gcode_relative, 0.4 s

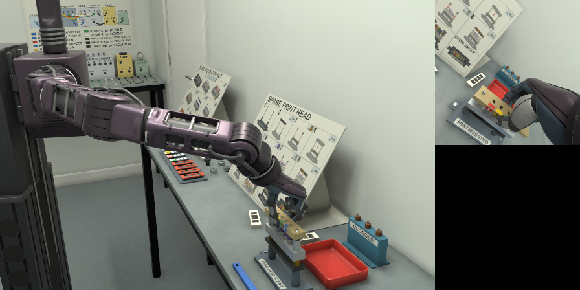R 595 -449 134, -1 0 -100, 97 25 -1, 21, tips 12 21 105, 20 54 106, 6 55 105, -8 35 47, -18 35 43. Base. Camera 420 -1202 559, 5 94 -33, 100 -7 -3

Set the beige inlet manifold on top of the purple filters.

G91 G1 X0.0 Y0.0 Z-3.8 A0.0 B0.0 C0.0 S5.6
M100 (thumb) -0.2 -5.2 2.4
M100 (index) -0.3 3.6 1.0
M100 (middle) -0.1 2.5 1.0
